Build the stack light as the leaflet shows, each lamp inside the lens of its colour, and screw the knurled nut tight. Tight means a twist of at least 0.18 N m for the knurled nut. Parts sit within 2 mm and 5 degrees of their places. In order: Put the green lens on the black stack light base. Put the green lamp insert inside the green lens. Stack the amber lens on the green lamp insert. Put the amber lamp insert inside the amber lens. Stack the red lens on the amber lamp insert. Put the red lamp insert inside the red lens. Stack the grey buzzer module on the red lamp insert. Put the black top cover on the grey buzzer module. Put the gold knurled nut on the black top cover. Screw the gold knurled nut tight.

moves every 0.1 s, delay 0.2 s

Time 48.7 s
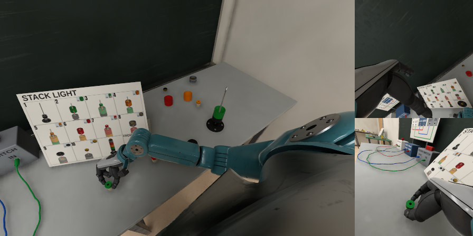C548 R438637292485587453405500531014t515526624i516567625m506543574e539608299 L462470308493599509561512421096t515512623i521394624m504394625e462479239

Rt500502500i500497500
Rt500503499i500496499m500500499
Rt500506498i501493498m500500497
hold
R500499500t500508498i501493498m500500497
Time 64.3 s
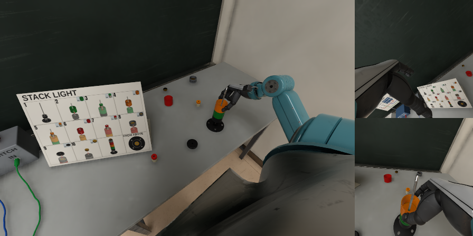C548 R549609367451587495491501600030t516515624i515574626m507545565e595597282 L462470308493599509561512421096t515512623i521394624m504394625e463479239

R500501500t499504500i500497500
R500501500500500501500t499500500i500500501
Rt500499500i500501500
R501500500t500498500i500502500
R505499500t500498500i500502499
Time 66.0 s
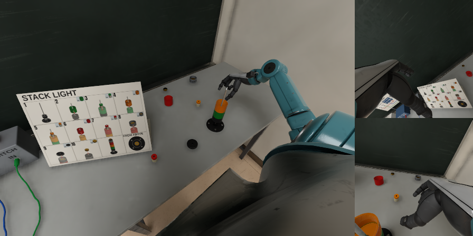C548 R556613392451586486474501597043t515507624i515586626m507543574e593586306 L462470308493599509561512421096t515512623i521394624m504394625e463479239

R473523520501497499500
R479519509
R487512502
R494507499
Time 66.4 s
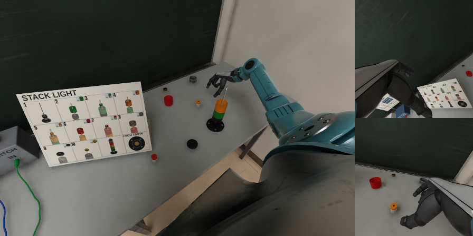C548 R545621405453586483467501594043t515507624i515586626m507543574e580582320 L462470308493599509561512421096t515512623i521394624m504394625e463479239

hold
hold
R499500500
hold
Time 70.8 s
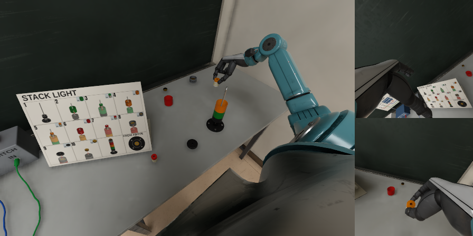C548 R546587385454587481461499592009t515530624i515564626m507544565e595579311 L462470308493599509561512421096t515512623i521394624m504394625e463479239

R506468463
R505478464499500500500
R504493475
R502505487
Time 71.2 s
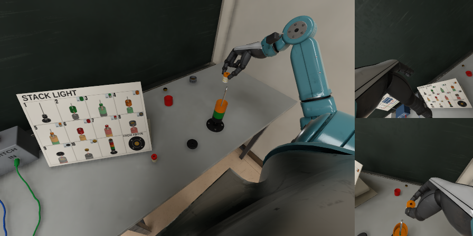C548 R549573370454587481461499592009t515530624i515564626m507544565e599580306 L462470308493599509561512421096t515512623i521394624m504394625e463479239

R500507496
R500503499
hold
hold
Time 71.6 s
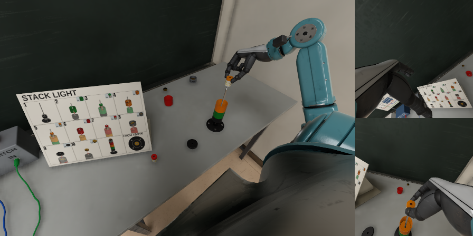C548 R549575366454586480461500592009t515530624i515564626m507544565e599582303 L462470308493599509561512421096t515512623i521394624m504394625e463479239

R500504500
R499509500
R499514500
R500519500
R500529500
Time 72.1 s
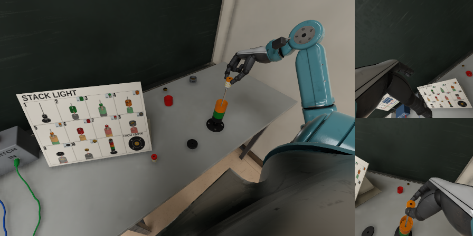C548 R549577366454586480461500592009t515530624i515564626m507544565e598583303 L462470308493599509561512421096t515512623i521394624m504394625e463479239

R500540500
R500545500
R500543500
R500533500
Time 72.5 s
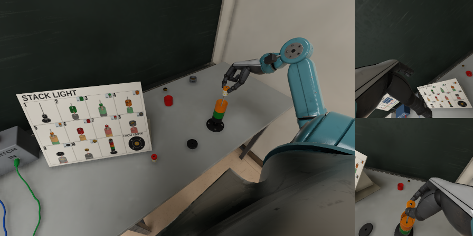C548 R549591366454586480461500592009t515530624i515564626m507544565e596591295 L462470308493599509561512421096t515512623i521394624m504394625e463479239

R500521500
R500510500
hold
hold
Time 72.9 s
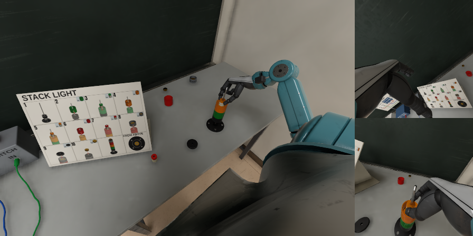C548 R549603366454586480461500592009t515530624i515564626m507544565e594594291 L462470308493599509561512421096t515512623i521394624m504394625e463479239

hold
R500499500t501504499i500496499
R501498500t501500500i500499500
R505497502t500499500i500501500
R511495504t499498500i500502500
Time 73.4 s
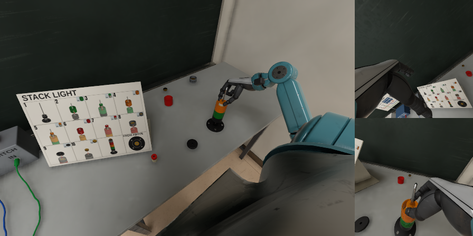C548 R549604366454586480461500592010t515530624i515564626m507544565e594595291 L462470308493599509561512421096t515512623i521394624m504394625e463479239

R522492509t499498500i500503500
R529489515500501500500t500496500i500505500m500500501
R519484525500506500500t500491500i500509500m500501503
R502481534500511500500t500486500i500513500m500500506
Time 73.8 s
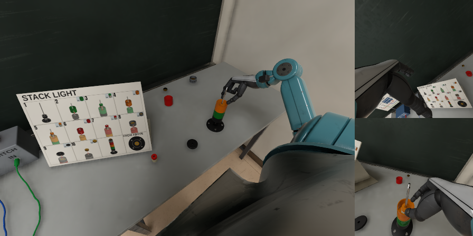C548 R556601369454586480461500592013t515527624i515566626m507544565e596591294 L462470308493599509561512421096t515512623i521394624m504394625e463479239

R484482537500514500500t500483500i500516500m499500506
R470486535500516500500i500512500m499499505
R460490530501518499500m500499504e485498521
R455494525501519499500
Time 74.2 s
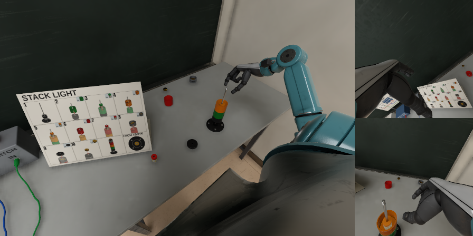C548 R555594383451586487476501597036t515512624i515582626m506544571e595586304 L462470308493599509561512421096t515512623i521394624m504394625e463479239

R451500519501519500500
R449507514501519501500
R450515510501519501500
R452521508501518500500
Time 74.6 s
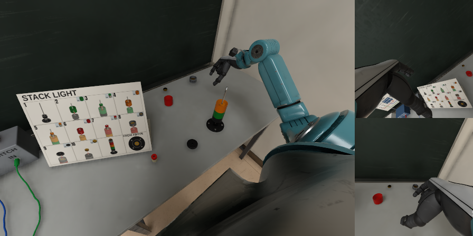C548 R536592394450587501503500600042t515508624i515586626m507543574e586587312 L462470308493599509561512421096t515512623i521394624m504394625e463479239

R455528506500517500500
R458533505500516501500
R462538504501514500500
R466540504501512500500
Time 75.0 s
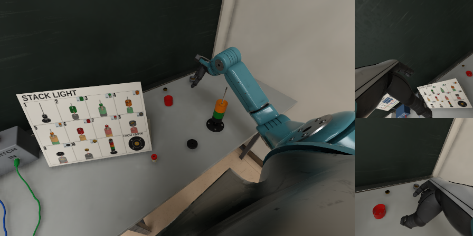C548 R518601397452587513526500597042t515507624i515586626m507543574e575592315 L462470308493599509561512421096t515512623i521394624m504394625e463479239

R471538505501509500500
R475533506500507500500
R482524505500504500500
R489515503
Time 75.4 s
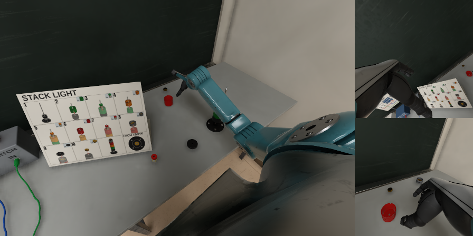C548 R504617400454586521543500590042t515507624i515586626m507543574e559599312 L462470308493599509561512421096t515512623i521394624m504394625e463479239

R496507502
R499502501
hold
hold
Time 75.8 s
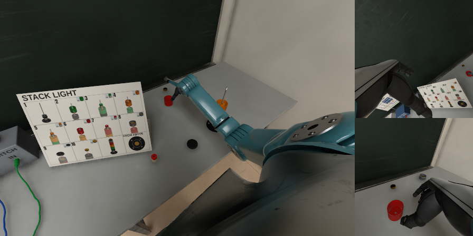C548 R498624402455586523546500589042t515507624i515586626m507543574e553600312 L462470308493599509561512421096t515512623i521394624m504394625e463479239

R497504501
R493509503
R488515505
R485519507500501499500
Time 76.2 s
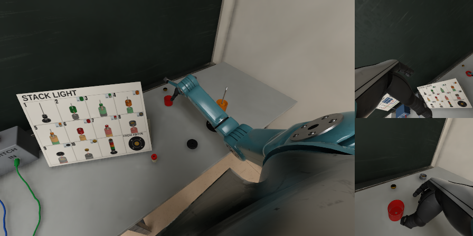C548 R497625402455586523546500589042t515507624i515586626m507543574e552600312 L462470308493599509561512421096t515512623i521394624m504394625e462479239

R484520507
R485518507
R488515506
R492511504
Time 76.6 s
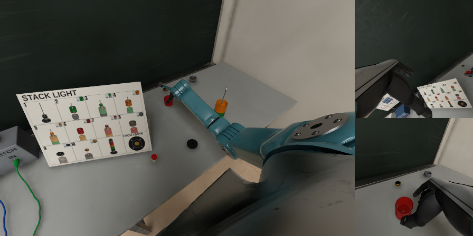C548 R491633405456587523546500589042t515507624i515586626m507543574e546600313 L462470308493599509561512421096t515512623i521394624m504394625e463479239

hold
R499502500
hold
hold
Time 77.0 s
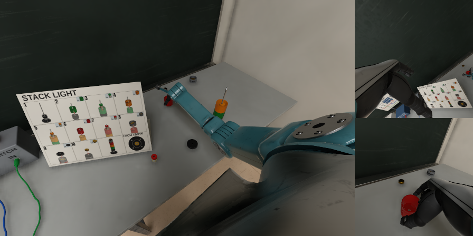C548 R488637406456587523546500589042t515507624i515586626m507543574e542599314 L462470308493599509561512421096t515512623i521394624m504394625e463479239

Rt500504500i500499500
Rt500506500i500497500
Rt500506500
Rt500505500i500496500
Ri500496500
Rt500503500i500496500
Rt500503500i500495500
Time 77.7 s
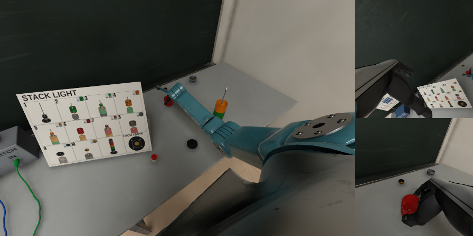C548 R488637406456587523546500589035t515513624i515583626m507543574e542599314 L462470308493599509561512421096t515512623i521394624m504394625e463479239

Rt501503500i500495500
Rt501499500i500499500
Rt500503499i500497499
Rt500507499i500494499m500500497
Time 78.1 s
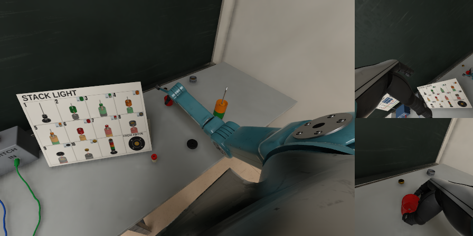C548 R488637406456587523546500589030t515515624i515578626m507543574e542599314 L462470308493599509561512421096t515512623i521394624m504394625e463479239

hold
R500499500t500507500i501493500m500500497
R500494500m500500497
R501487500500499500500i501493499m500500497
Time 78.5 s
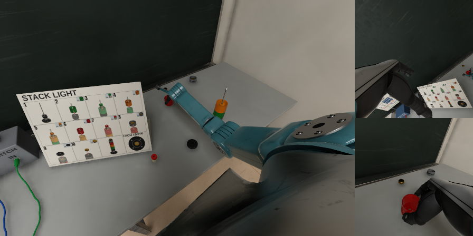C548 R488637406456587523546500589029t515516624i515577625m507543571e542599314 L462470308493599509561512421096t515512623i521394624m504394625e463479239

R506477496500497500500m500500497
R514470490500495500500
R523467483500493500500m500500497e535502497
R529467478500490500500e544500496
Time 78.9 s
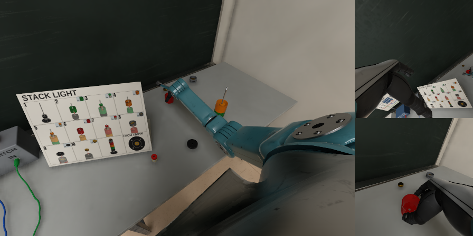C548 R491628404455587522543500590029t515516625i515577625m507543568e547599314 L462470308493599509561512421096t515512623i521394624m504394625e463479239

R532468476499488500500e547497495
R533467476499486500500m500501498e547493495
R532466477499485500500e546488496
R531464479499485500500
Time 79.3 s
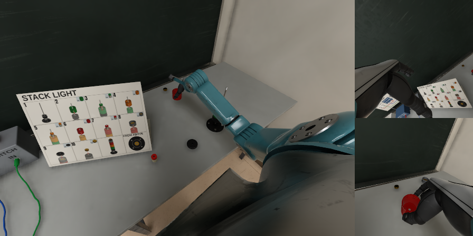C548 R504614394452587514528499596029t515516625i515577625m507544565e566598311 L462470308493599509561512421096t515512623i521394624m504394625e463479239

R531463481499484500500
R532463481499484500500
R533463482500485501500
R533463482500486501500
